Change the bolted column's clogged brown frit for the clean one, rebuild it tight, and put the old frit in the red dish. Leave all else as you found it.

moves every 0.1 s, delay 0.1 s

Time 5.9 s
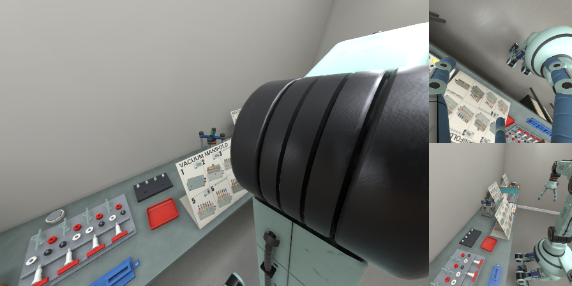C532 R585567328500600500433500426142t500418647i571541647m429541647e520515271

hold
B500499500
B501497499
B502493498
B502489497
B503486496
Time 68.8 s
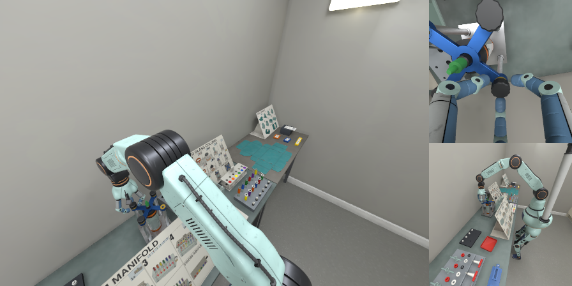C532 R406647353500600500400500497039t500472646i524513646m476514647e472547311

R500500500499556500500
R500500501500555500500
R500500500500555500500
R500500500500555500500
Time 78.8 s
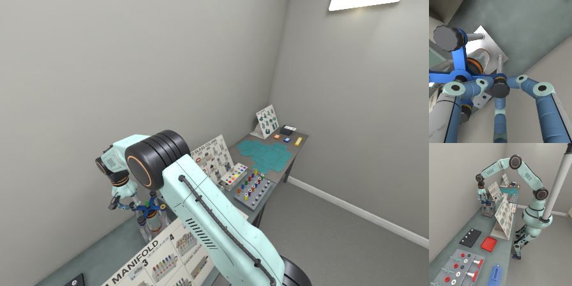C532 R406647353500600500406500535024t500479646i517509646m483509646e472547311

R500499501500445500500m516495492
R499499501500445500500
R499499501500445500500
R500499501500446500500
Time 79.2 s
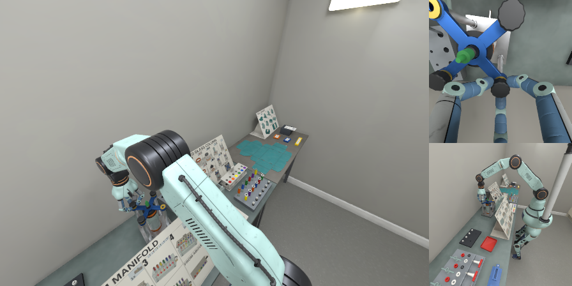C532 R406647353500600500411500454024t500480646i518509646m484510646e472548311

R500499501500445500500
R499499501500445500500i484492492m515492492
R499499501500445500500
R500499500500445500500
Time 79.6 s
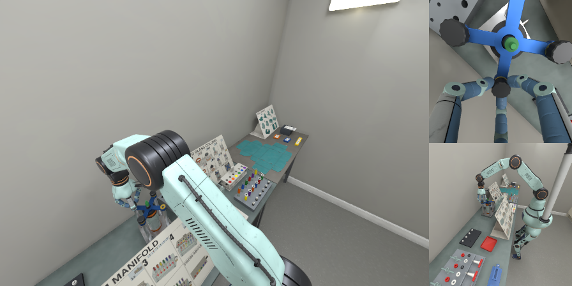C532 R406647353500600500474500403024t500480646i519509646m484511646e472548311

R500499500500446500500
R499499501500445500500i483490491
R500499501500448501500t500508497i487493494m512494494
R500499501500465501500t500502499i496497498m504498498
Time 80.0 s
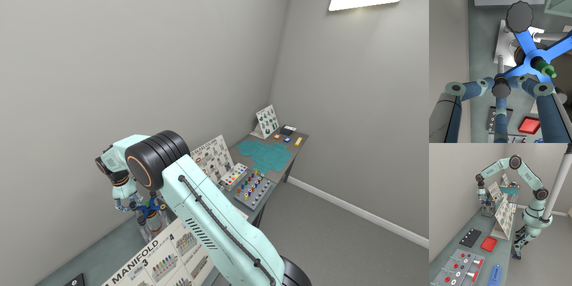C532 R406647353500600500553500415024t500481646i518510646m483511646e472548311

R499499501500488500500t500499500i501500500m499500500
R499500500500518500500t500496500i503501500m498501500
R500500500500543500500t500494500i505501500m497502500
R500500500500554500500t500493501i505502500m495502500
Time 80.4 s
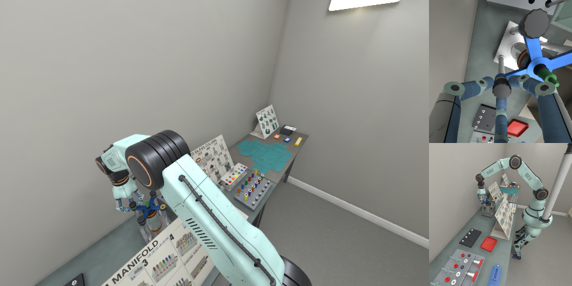C532 R405647353500600500553500415029t500478646i521511647m481512647e472548311

R500500500500555500500t500496501i503503500
R500500500500555500500m497501500
R500500500500556500500t500499500i500501500
R500500500500556500500
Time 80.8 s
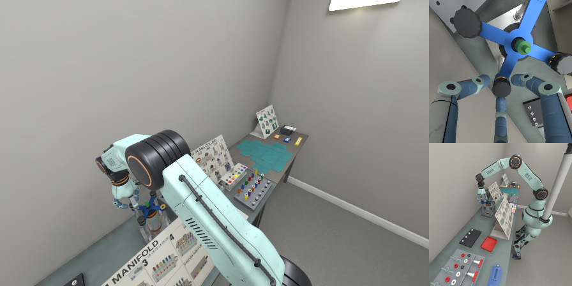C532 R406647353500600500472500404039t500473647i524514647m477514647e472547311

R500500500500555500500
R500500500500555500500
R500500500499556500500
R500500500499555500500
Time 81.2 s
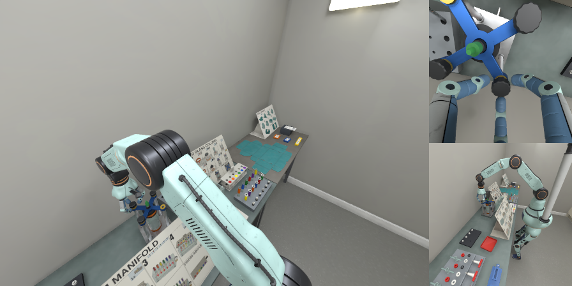C532 R406647353500600500410500456039t500472646i524514647m477514647e472547311

R500500500500555500500
R500500500500555500500
R500500500500555500500
R500500500500556500500
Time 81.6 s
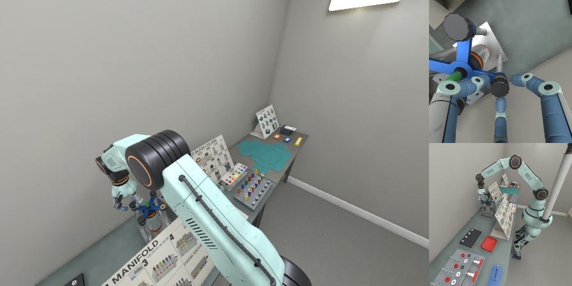C532 R406647353500600500412500547039t500472646i524514647m477514647e472547311

R500500500500555500500
R500500500500555500500
R500500500500556500500
R500500500500555500500
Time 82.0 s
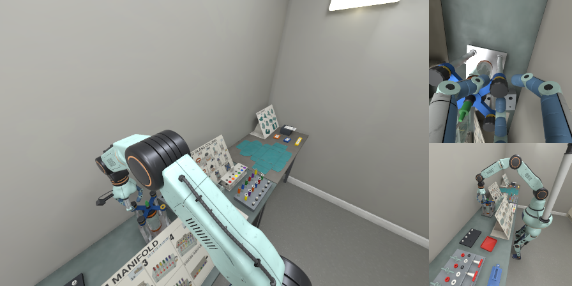C532 R406647353500600500465500594039t500472646i524514647m477514647e472548311

R500500500500555500500
R500500500500555500500
R500500500500556500500
R500500500500555500500
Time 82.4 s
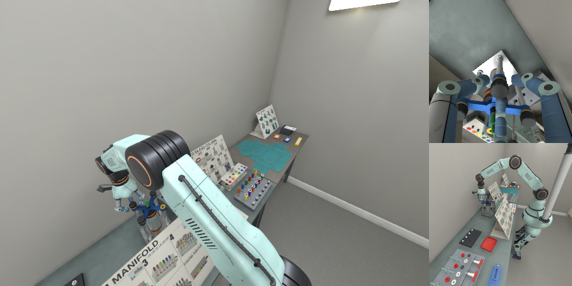C532 R405647353500600500547500588039t500472646i524514647m477514647e472548311

R500500500500555500500
R501500500500555500500
R501500500500556500500t500505500i496497500m504497500
R500500500500555500500
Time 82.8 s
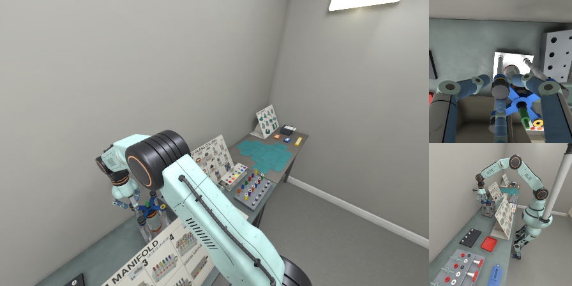C532 R406647353500600500597500524039t500473646i524514647m477514647e472548311

R499500500500551500500i496497500m504497500
R500500500500531500500t500505500i495498500m505497500
R500500500500511500500t500505500i495498500m501499500
Ri495498500
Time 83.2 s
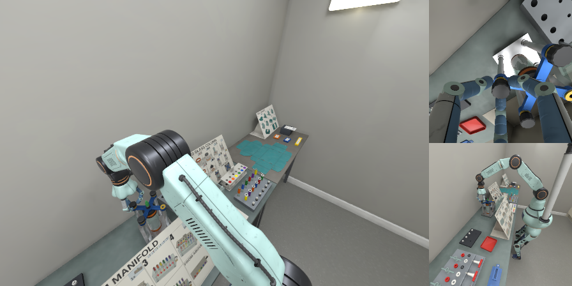C532 R406647353500600500594500466028t500479647i519511647m480512647e472548311

Rt500502499i497498498m505497498
R500500500500496500500t500505497i492495495m511493495
R500500499501477500500t500508496i488493493m515491493
R500500500501456500500m513492493
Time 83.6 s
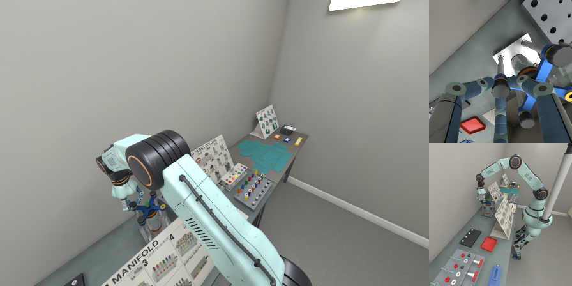C532 R406647353500600500596500472025t500480646i517510646m481511647e472548311

R499500500500447500500i489493495m513493494
R499499500500446500500t500509496i488493494m515493493
R500499500500445500500t500511495i487491493m516492492
R500500501500445500500t500512495i485490492m518491491
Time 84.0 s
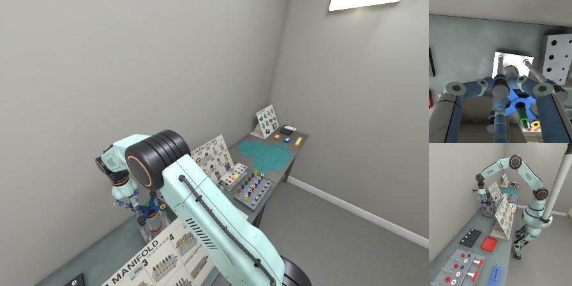C532 R406647353500600500588500548024t500480646i517510646m481510647e472547311

R500499501500446500500
R500499501500445500500i486491492m518492491
R500500501500445500500
R500499501500445500500
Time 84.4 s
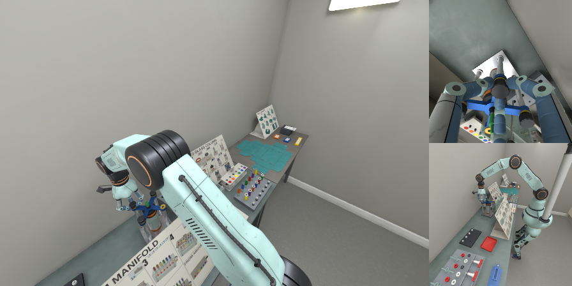C532 R406647353500600500524500597024t500480646i516510646m481509646e472547311

R500499501500445500500
R500500501500446500500
R500499501500445500500
R500499501500446500500
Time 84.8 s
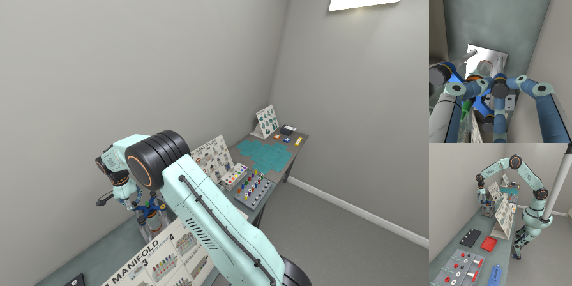C532 R406647353500600500444500583024t500480646i517509646m482509646e472547311

R500499502500445500500
R499499502500445500500t500513494m518494492
R499500501500445501500
R499500501500445501500
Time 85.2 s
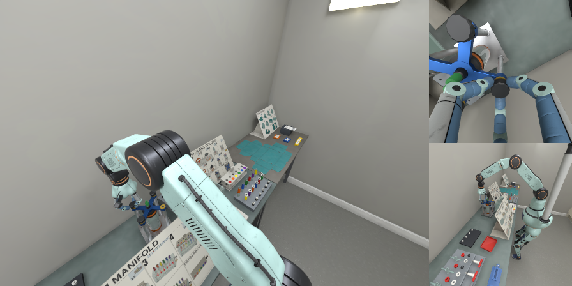C532 R406647353500600500401500515024t500480646i517509646m482510646e472548311

R499499501500445500500
R499499501500445500500
R499500501500445500500
R499499501500446500500
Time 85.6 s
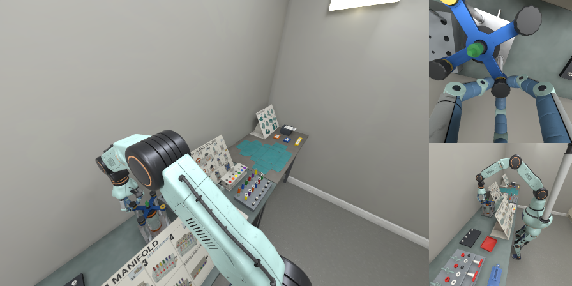C532 R406647353500600500422500437024t500480646i518509646m483511646e472547311

R499499501500446501500i483492492m515491492
R499500500500445501500
R499499500500445500500
R499499500500446500500
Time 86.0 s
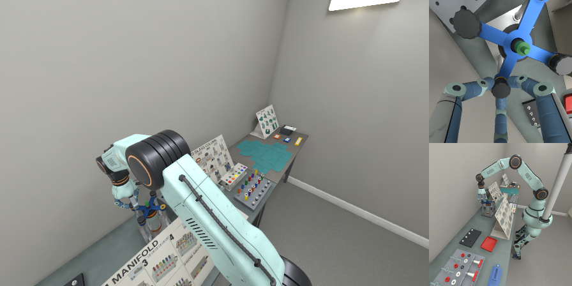C532 R406647353500600500493500400024t500481646i518509646m483511646e472547311

R499500500500445500500
R499500500500448501500t500509496i487493494m512493494
R499499500500466501500t500503499i496497498m504498498
Rt500499500i501500500m499500500
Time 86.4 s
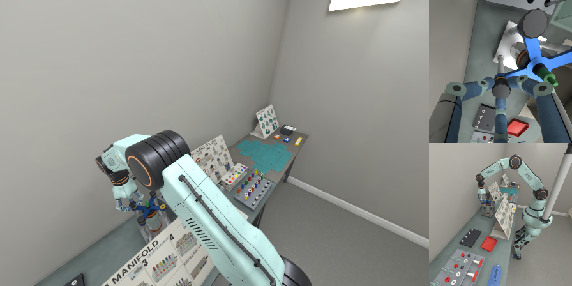C532 R406647353500600500565500424024t500481646i518510646m482511647e472548311

R499500500500518500500t500497500i503501500m498501500
R500500500500543500500t500495500i504502500m496502500
R500500500500553500500t500493500i504503499m494502499
R500500500500555500500i503504500m496502500
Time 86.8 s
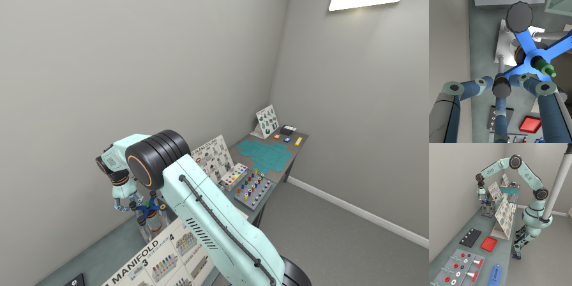C532 R406646353500600500534500406032t500477646i522511647m480513647e472547311

R500500500500556499500i502502500
R500500500500555499500
R500500500500555500500
R500500500500555500500
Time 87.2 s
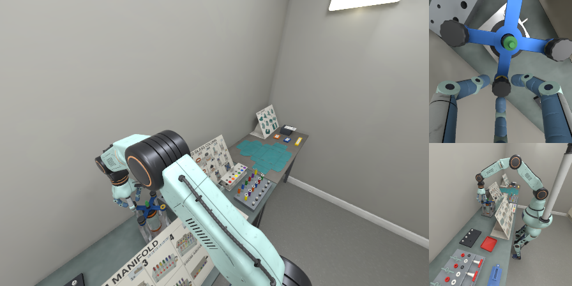C532 R405646353500600500453500412039t500473646i524514646m476514647e472548311

R501500500500555500500
R500501500500555500500
R500500500500555500500
R500500500500555500500
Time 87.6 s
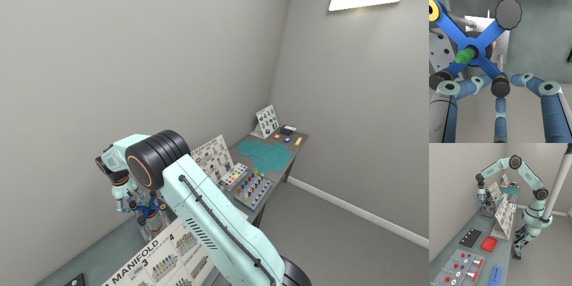C532 R406646353500600500401500486039t500473646i524514646m476514647e472547311

R500500500500556500500
R500500500500555500500
R500500500500555500500
R500500500500555500500
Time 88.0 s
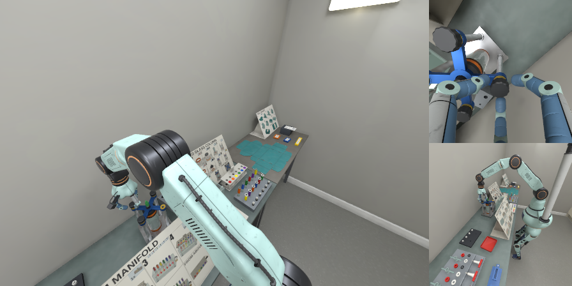C532 R406646353500600500424500565039t500473646i524514646m476514647e472547311

R500500500500555500500
R500500500500555500500
R500500500500555500500
R500500500500555500500
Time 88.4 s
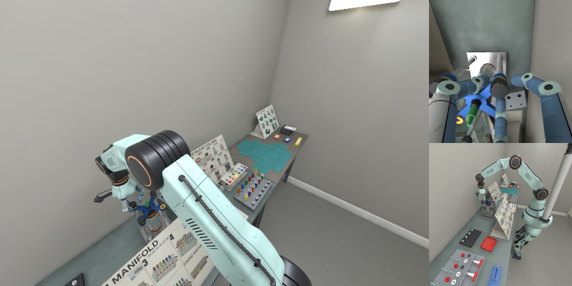C532 R406646353500600500487500599039t500473646i524514646m476514647e472548311

R500500500500555500500
R500500500500556500500
R500500500500555500500
R500500500500555500500
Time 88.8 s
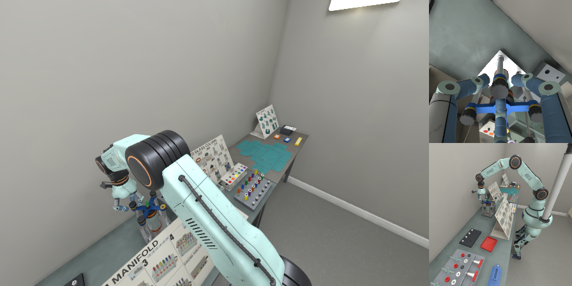C532 R406646353500600500572500569039t500473646i524514646m476514647e472548311

R500500500501555500500
R500500500501555500500t500504500i496498500m504497500
R500500500500556500500
R500500500500552500500i496498500m504497500
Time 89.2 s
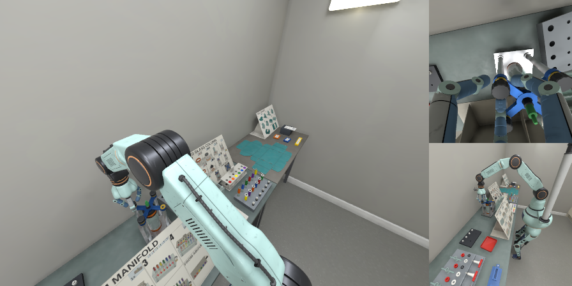C532 R406647353500600500600500503036t500474646i523513646m478513647e472547311

R500500500500532500500t500504500i496498500m505497500
Rt500504501i496498500m502499500
Ri496497500m500500499
R500500500500500500500t500504500i500499500
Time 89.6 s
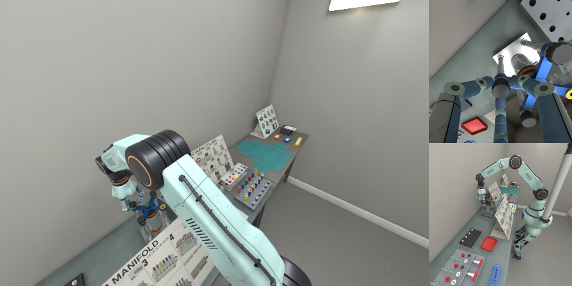C532 R406646353500600500594500465028t500479647i519511647m481512647e472547311

Rt500503499i496498498m505496498
R500500500500496500500t500506497i491495496m511493496
R500500500500477500500t500509496i487493494m514491494
R500500500500456500500m513493494
R500500500500447500500t500508496
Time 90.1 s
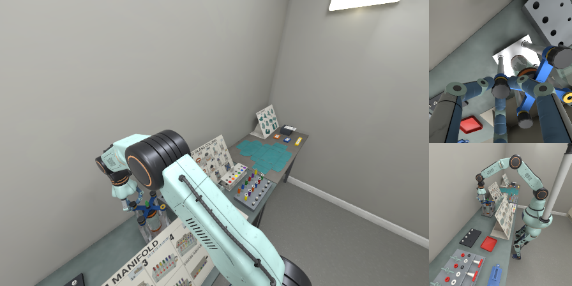C532 R406647353500600500598500479025t500481646i517511646m481510646e472547311

R500499500500446500500t500510496i488492494m515494494
R500499500500446500500t500511495i487491493m517493493
R500500501500446500500t500512494i485490491m519493491
R500500501500446500500
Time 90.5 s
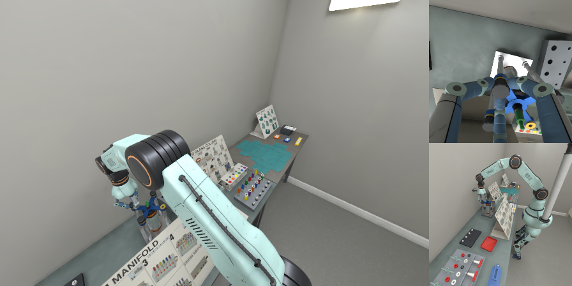C532 R406646353500600500583500556024t500481646i517511646m481510647e472547311

R500499501500445500500i486490492
R500499501500445500500
R500499501500445501500
R500499501500445501500
